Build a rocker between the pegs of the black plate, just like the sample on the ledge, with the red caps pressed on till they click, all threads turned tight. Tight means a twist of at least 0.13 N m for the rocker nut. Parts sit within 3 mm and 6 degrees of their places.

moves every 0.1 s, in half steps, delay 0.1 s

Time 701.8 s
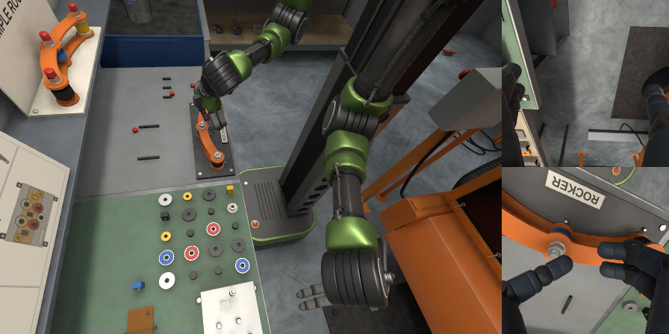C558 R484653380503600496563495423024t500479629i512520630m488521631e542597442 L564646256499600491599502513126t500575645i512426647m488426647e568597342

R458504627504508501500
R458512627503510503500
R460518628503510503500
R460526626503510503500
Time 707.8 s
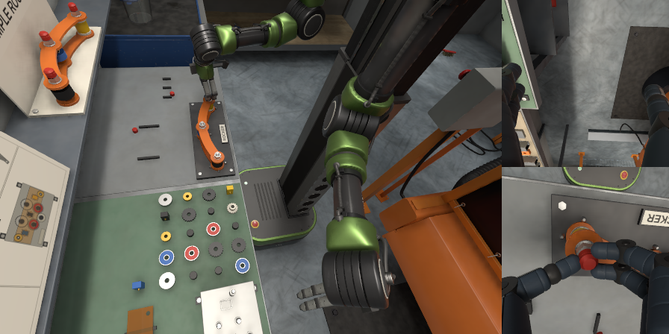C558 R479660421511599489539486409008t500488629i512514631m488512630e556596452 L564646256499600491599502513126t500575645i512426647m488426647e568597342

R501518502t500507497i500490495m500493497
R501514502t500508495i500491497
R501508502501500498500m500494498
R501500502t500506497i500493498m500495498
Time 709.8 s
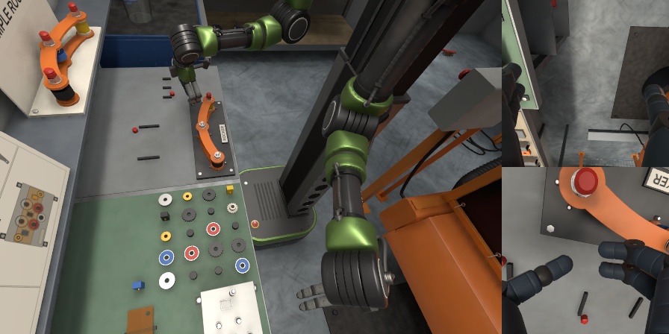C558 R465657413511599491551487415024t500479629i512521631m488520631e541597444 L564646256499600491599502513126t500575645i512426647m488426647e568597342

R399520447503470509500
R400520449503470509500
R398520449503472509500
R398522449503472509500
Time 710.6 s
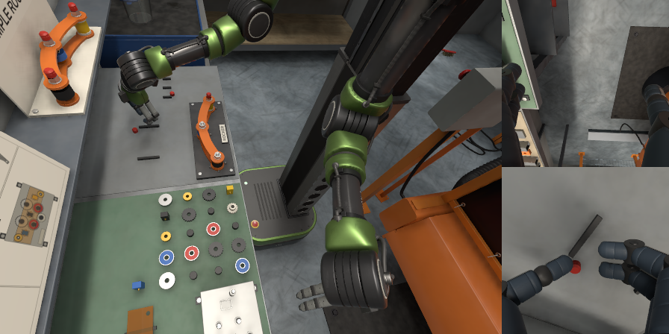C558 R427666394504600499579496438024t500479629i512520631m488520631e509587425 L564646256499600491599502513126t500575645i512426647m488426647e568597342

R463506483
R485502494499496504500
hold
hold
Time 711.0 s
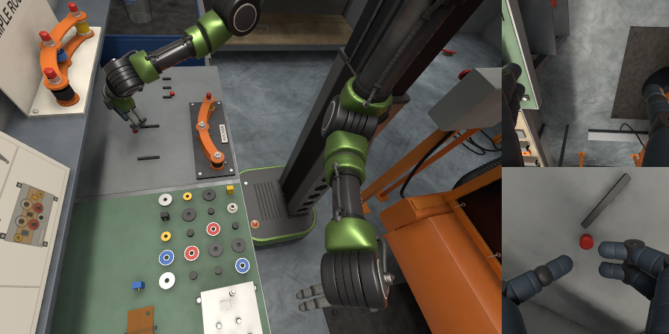C558 R416668388501600500585500447024t500479629i512520631m488520631e501581420 L564646256499600491599502513126t500575645i512426647m488426647e568597342

hold
R503522503
R503546503
R503554503
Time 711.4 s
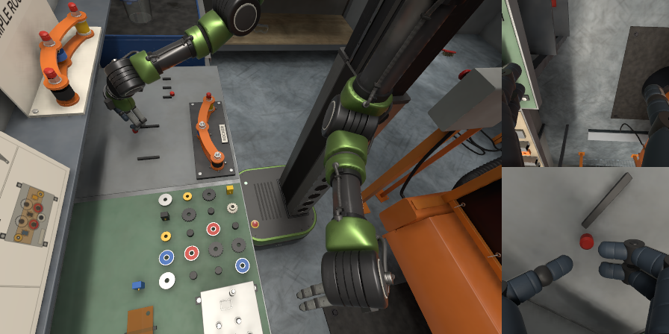C558 R416669388500600500585500447024t500479629i512520631m488520631e500581420 L564646256499600491599502513126t500575645i512426647m488426647e568597342

R501546502t500504501i500496500m500496500
R501528502i500495500m500495500
Rt500505500i500495500m500495500
R503502503t500505500i500495500m500495500
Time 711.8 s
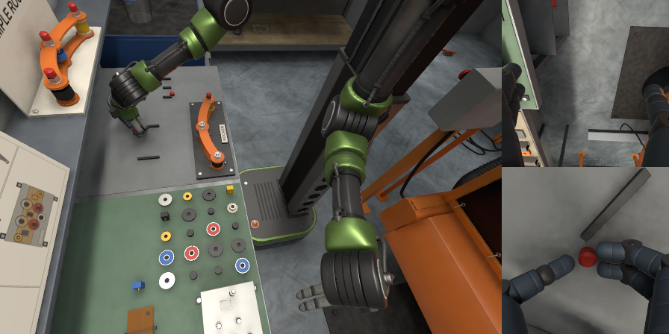C558 R416678388500600500585500447019t500482630i512518631m488517631e494576416 L564646256499600491599502513126t500575645i512426647m488426647e568597342

Rt500505500i500495500m500495500
Rt500505500i500495500m500495500
Rt500501500i500499500m500499500
Rt500504497i500497498m500497498
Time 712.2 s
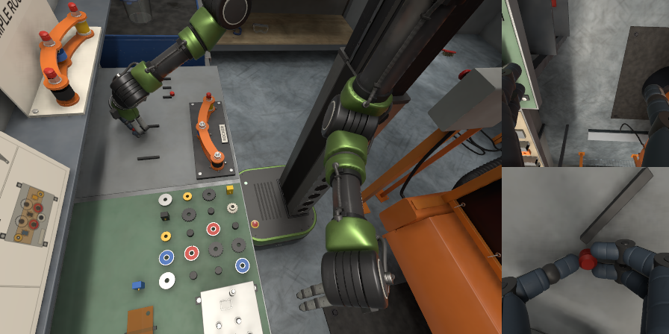C558 R416678388500600500585500447010t500486630i512513631m488513631e494576416 L564646256499600491599502513126t500575645i512426647m488426647e568597342

R501498502t500508494i500495496m500495496
R501488502t500510493i500493495m500493495
R501474502t500508495
R503460503i500492496m500492496
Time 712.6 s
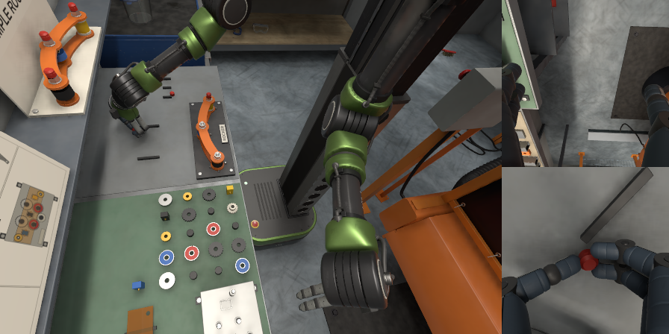C558 R416678388500600500585500447008t500488628i512513631m488513631e494576416 L564647256499600491599502513126t500575645i512426647m488426647e568597342

R508450502t500507497
R533448501499500498500
R563450500497500497500
R596456499497500495500
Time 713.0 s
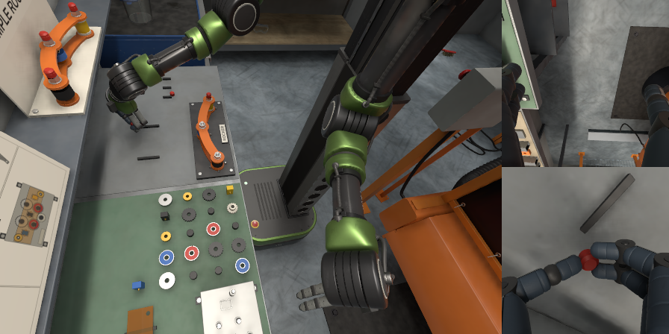C558 R418670388500600500585500447007t500489628i512513631m488513631e502582421 L564646256499600491599502513126t500575645i512426647m488426647e568597342

R615460499497500495500
R628464498497500495500
R630468499496500493500
R630470499496500493500
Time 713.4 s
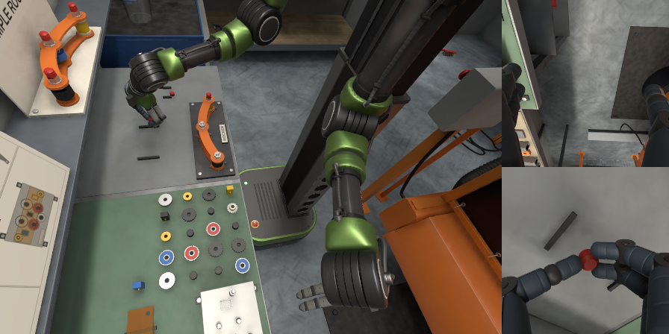C558 R436662388502600498585497447007t500489628i512513631m488513631e520592429 L564646256499600491599502513126t500575645i512426647m488426647e568597342

R630470499496500493500t500506498i500491495m500492495
R630472499496500493500
R626478498496500493500
R609490497498500493500
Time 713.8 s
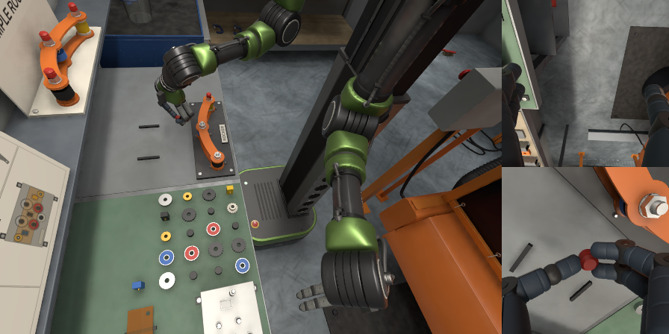C558 R457657387505600496584493447008t500488628i512513631m488513631e536596438 L564646256499600491599502513126t500575645i512426647m488426647e568597342

R586502498
R552506501499500496500
R525506501
hold
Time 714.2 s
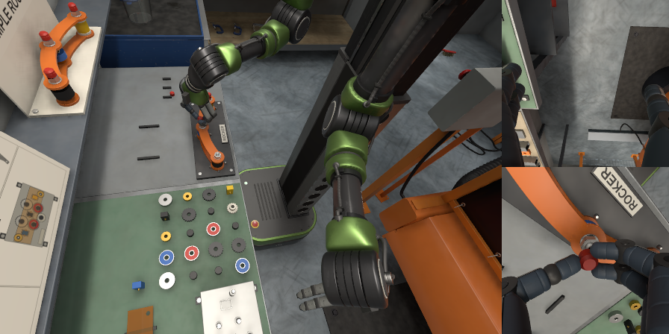C558 R476656387508600495584490447008t500488629i512513631m488513631e544597445 L564646256499600491599502513126t500575645i512426647m488426647e568597342

hold
hold
R499500502502500494500
R499500502503500488500
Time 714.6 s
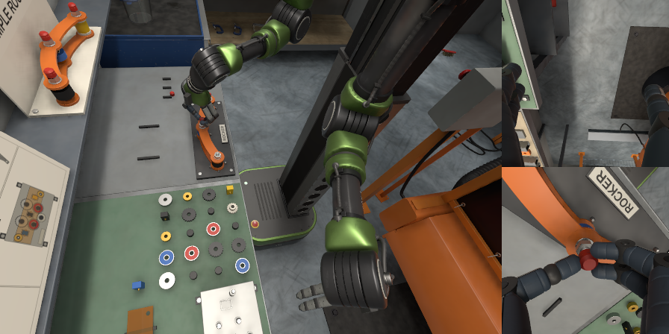C558 R477656387509599494584489447008t500488629i512513631m488512631e544597445 L564646256499600491599502513126t500575645i512426647m488426647e568597342

R499504502
R500508500502500494500
R502510501
R502510501
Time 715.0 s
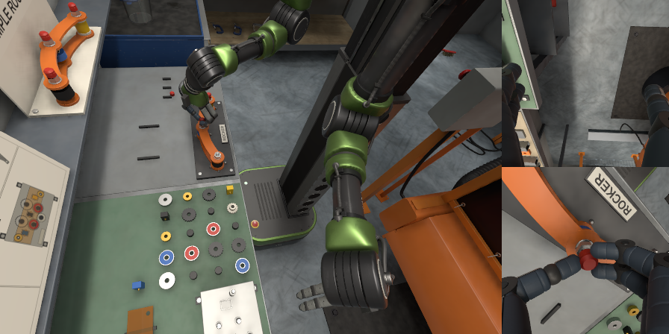C558 R477657387514599496583486447008t500488629i512513631m488512630e542597443 L564646256499600491599502513126t500575645i512426647m488426647e568597342

R501510502499500498500
R501510502497500497500
R501510502497500495500
R501512502497500495500
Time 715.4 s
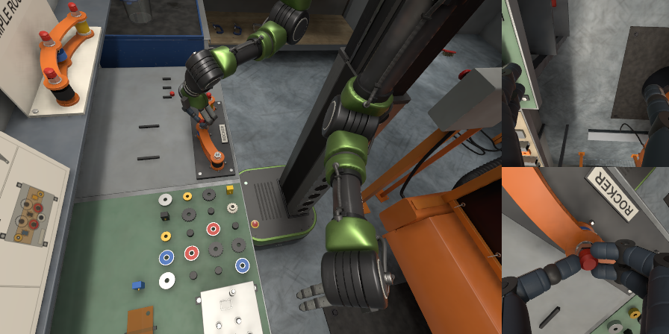C558 R477659386516599495583484447008t500488629i512513631m488512630e542597443 L564646256499600491599502513126t500575645i512426647m488426647e568597342

R501514504497500495500
R501516504497500497500
hold
hold
